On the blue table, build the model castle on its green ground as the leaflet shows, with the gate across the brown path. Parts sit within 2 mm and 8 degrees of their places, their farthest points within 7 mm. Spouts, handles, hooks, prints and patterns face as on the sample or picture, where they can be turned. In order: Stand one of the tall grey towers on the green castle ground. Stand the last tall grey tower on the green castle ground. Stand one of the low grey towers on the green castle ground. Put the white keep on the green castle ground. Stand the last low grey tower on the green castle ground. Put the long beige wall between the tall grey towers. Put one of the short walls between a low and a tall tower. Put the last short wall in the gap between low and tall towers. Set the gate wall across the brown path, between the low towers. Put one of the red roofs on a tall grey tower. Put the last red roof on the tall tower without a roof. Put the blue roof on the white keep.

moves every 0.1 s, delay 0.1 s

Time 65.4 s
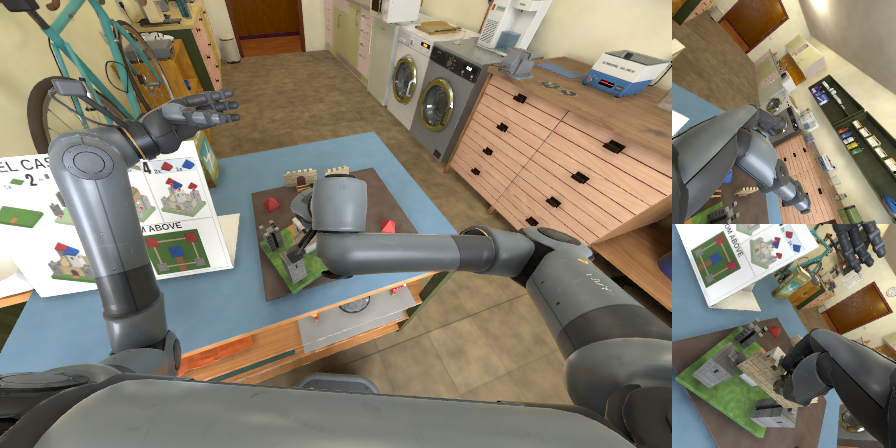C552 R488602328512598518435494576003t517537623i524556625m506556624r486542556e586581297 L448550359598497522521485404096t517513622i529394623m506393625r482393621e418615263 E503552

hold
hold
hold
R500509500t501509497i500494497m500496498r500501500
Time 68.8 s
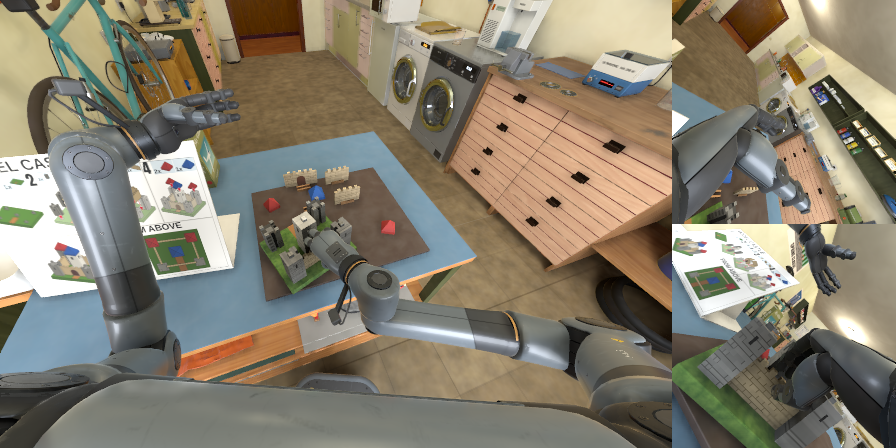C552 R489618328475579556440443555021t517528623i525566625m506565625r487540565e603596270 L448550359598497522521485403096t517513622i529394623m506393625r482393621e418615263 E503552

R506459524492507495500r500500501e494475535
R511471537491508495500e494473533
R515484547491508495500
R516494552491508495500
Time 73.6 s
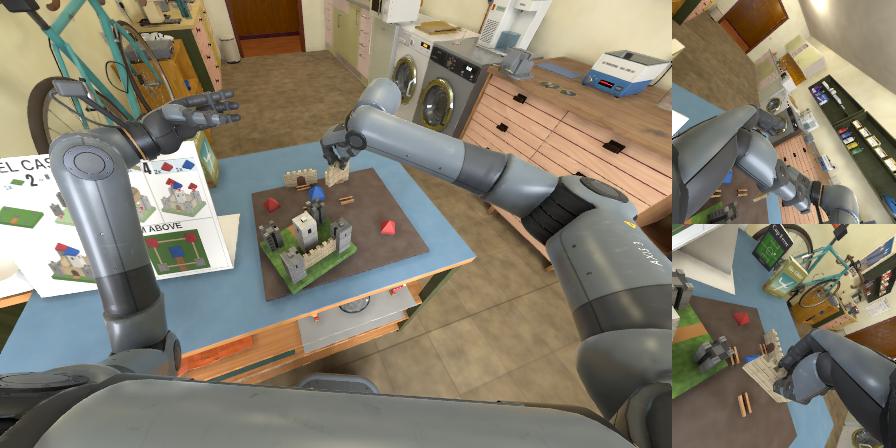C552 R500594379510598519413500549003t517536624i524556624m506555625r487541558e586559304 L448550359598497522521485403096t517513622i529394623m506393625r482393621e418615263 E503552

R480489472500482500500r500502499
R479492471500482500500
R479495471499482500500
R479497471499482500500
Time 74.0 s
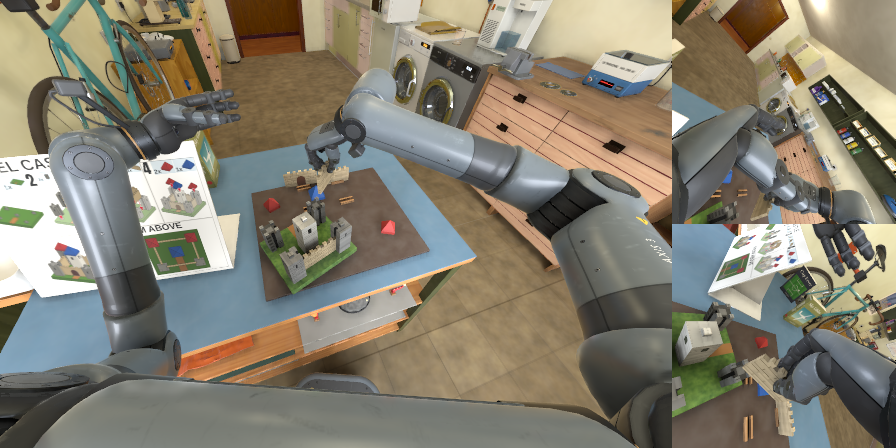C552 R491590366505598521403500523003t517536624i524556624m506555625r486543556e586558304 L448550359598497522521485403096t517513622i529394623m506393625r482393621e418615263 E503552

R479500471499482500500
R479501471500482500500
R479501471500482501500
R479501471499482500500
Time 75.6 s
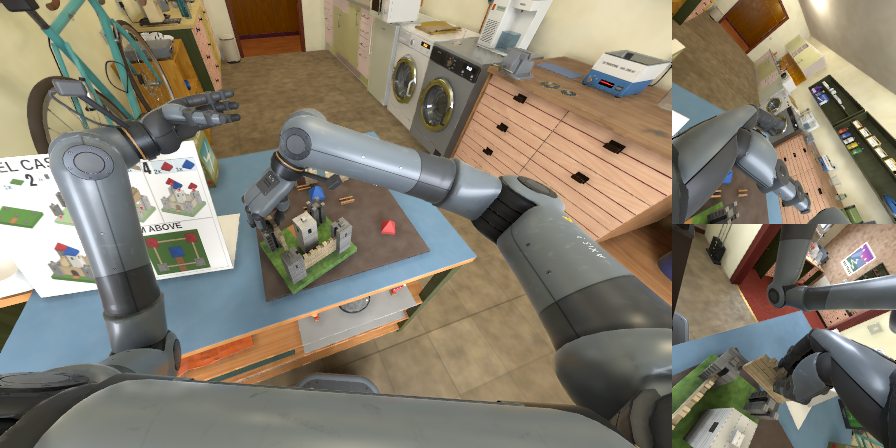C552 R464600329487598517423501436003t517536624i524556624m506555625r486543556e569565308 L448550359598497522521485404096t517513622i529394623m506393625r482393621e418615263 E503552

R500501501500498501500
R501503501499496502500
R501503500499496502500
R501502500500497501500
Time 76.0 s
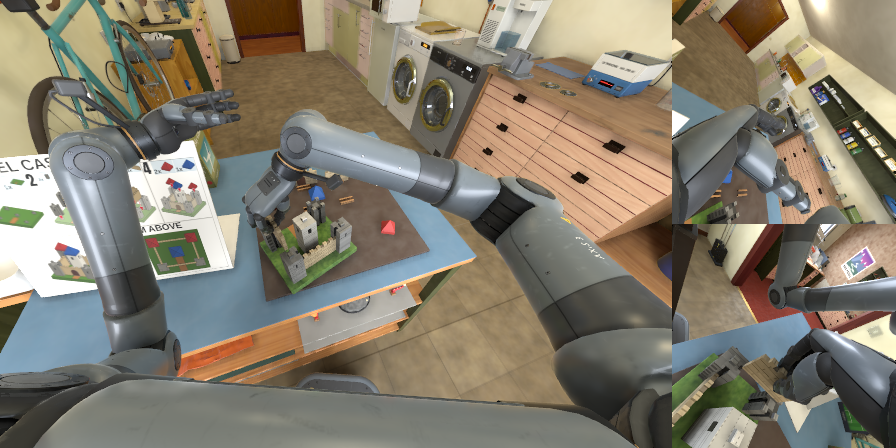C552 R465600330485598515426499433003t517536624i524556624m506555625r486543556e569566308 L448550359598497522521485404096t517513622i529394623m506393625r482393621e418615263 E503552

hold
hold
R500500500
hold
hold
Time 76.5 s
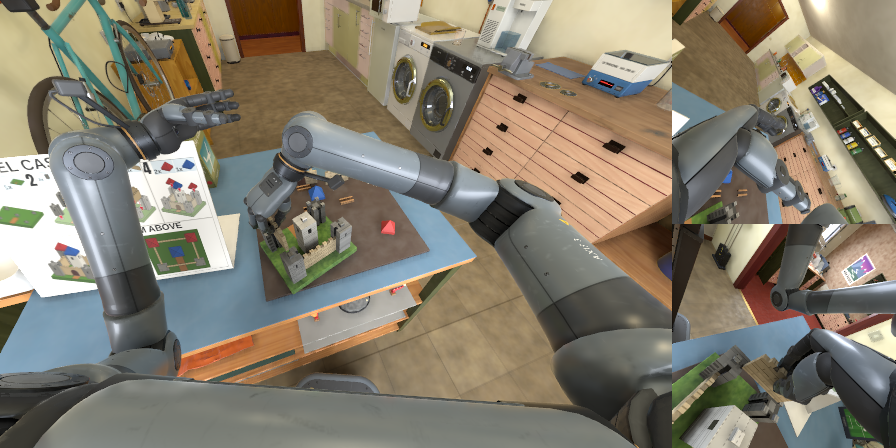C552 R465601330484598515427498432003t517536624i524556624m506555625r486543556e569566308 L448550359598497522521485404096t517513622i529394623m506393625r482393621e418615263 E503552

R500500500
R500501500
R500502500
R500502500
R500503500
R500504499t502513496
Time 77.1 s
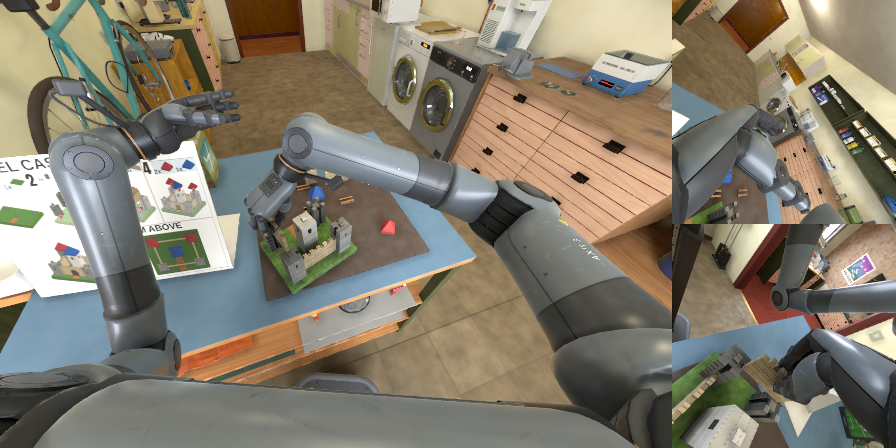C552 R464602330484597515427498432003t517536624i524556624m506555625r486543556e568567308 L448550359598497522521485404096t517513622i529394623m506393625r482393621e418615263 E503552

R500504499
R500504500
hold
hold
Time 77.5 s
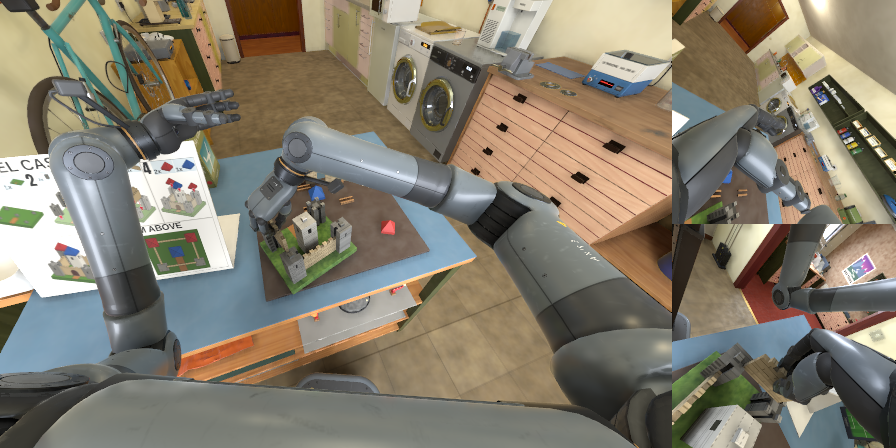C552 R464604330484598515427499432003t517536624i524556624m506555625r486543556e568567308 L448550359598497522521485404096t517513622i529394623m506393625r482393621e418615263 E503552

hold
R501505499
R501510499500499499500
R500509500
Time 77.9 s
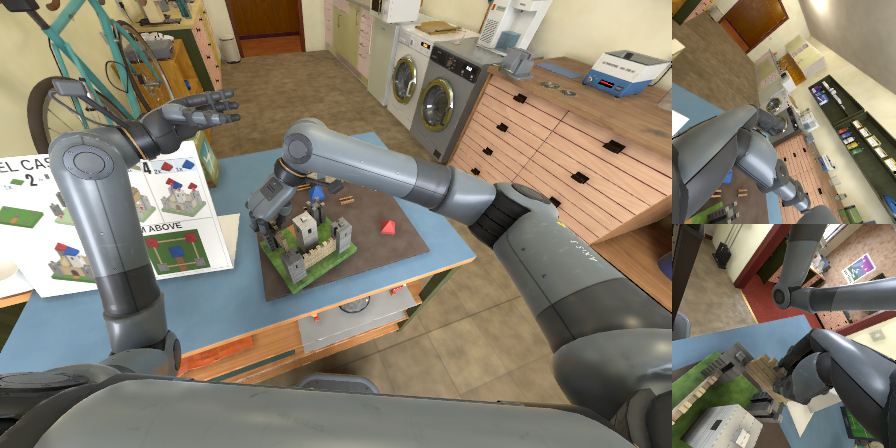C552 R465605330484598515427499431003t517536624i524556624m506555625r486543556e568568307 L448550359598497522521485404096t517513622i529394623m506393625r482393621e418615263 E503552

R499506500
R500505499
R500504499
R500503500
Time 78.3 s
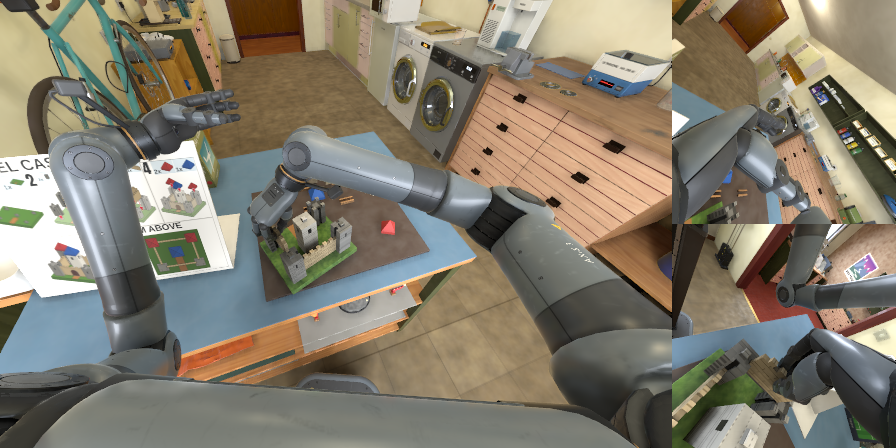C552 R465608329485598515428499431003t517536624i524556624m506555625r486543556e568569307 L448550359598497522521485404096t517513622i529394623m506393625r482393621e418615263 E503552

R500503500
R500504500
R500504500
hold
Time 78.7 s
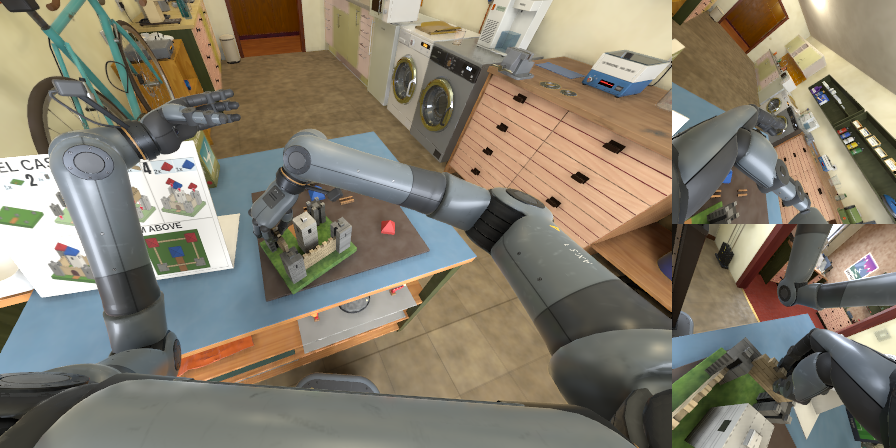C552 R464610330485598515428499431003t517536624i524556624m506555625r486543556e568570307 L448550359598497522521485404096t517513622i529394623m506393625r482393621e418615263 E503552

R500501499
hold
hold
R500509501
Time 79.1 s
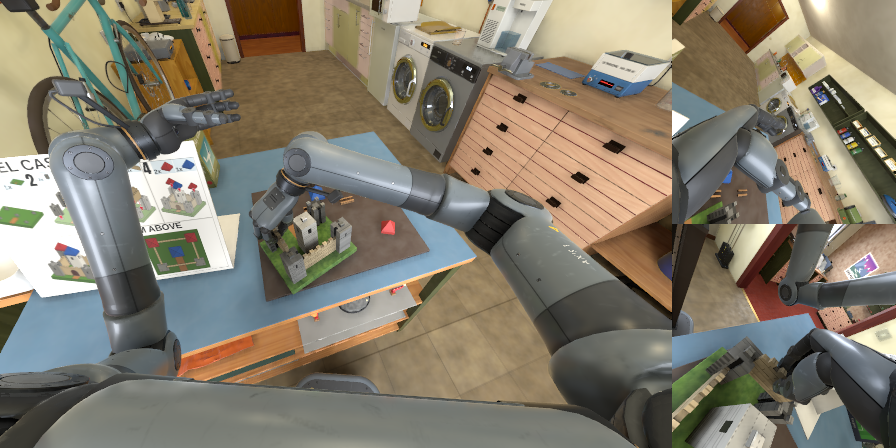C552 R464610329485598515428499431003t517536624i524556624m506555625r486543556e568570307 L448550359598497522521485404096t517513622i529394623m506393625r482393621e418615263 E503552

R500517501501500499500
R499517499505501495500e497497502
R498514499509503491500t500513496
R499513499507502493500
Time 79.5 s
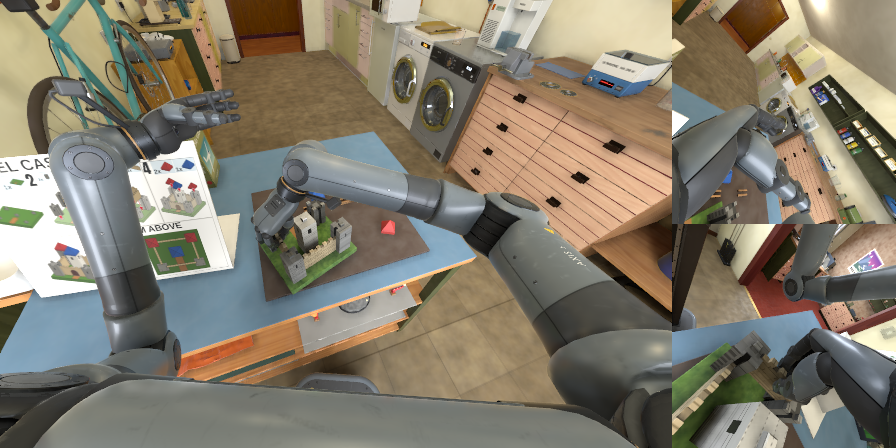C552 R464616330490597520427506432003t517536624i524556624m506555625r486543556e566569307 L448550359598497522521485404096t517513622i529394623m506393625r482393621e418615263 E503552

R500515499503501497500
R501517500
R501517500
R501514500
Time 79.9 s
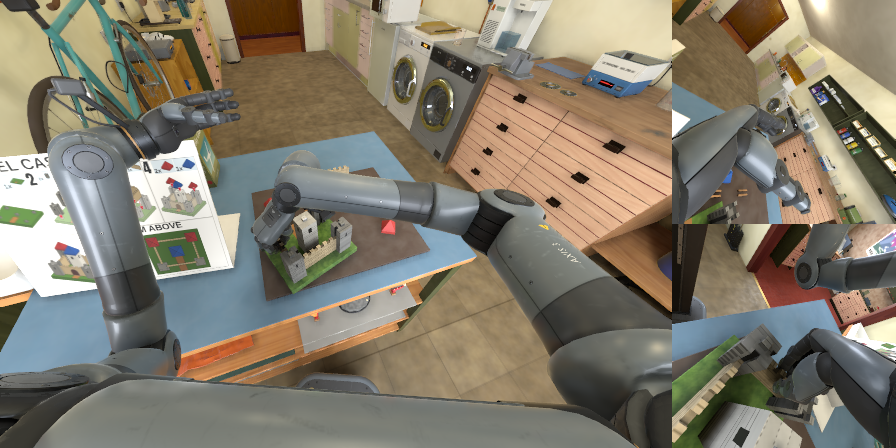C552 R464623330494597524426513434003t517535624i524556624m506554625r486543556e566571307 L448550359598497522521485404096t517513622i529394623m506393625r482393621e418615263 E503552

R500510500
R500505500
hold
hold
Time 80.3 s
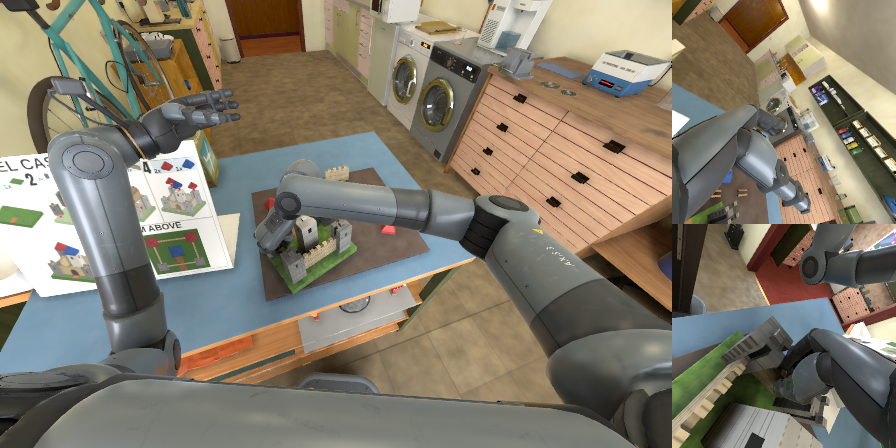C552 R464626330494597525426513434003t517535624i524556624m506554625r486543556e566573307 L448550359598497522521485404096t517513622i529394623m506393625r482393621e418615263 E503552

hold
R500500500t501511497i500495499m500495498
R499499499t500504499i500498499m500498499
Rt500499500i500501500m500501500
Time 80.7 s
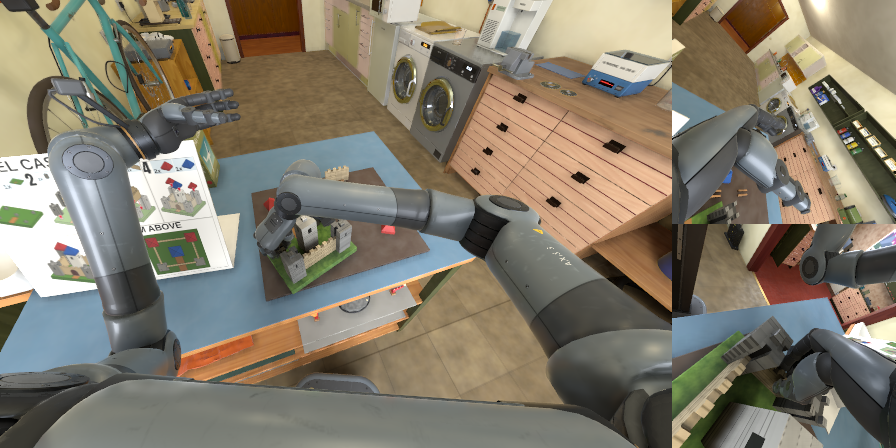C552 R464626329494597524426513434004t517535624i524556624m506554625r486543556e566573307 L448550359598497522521485404096t517513622i529394623m506393625r482393621e418615263 E503552

Rt500499500m500501500
Rt500498500i500502500m500502500
Rt500498500i500503500m500503500
Rt500495499i501506500m500507500r500499502
Rt500497499r500499505
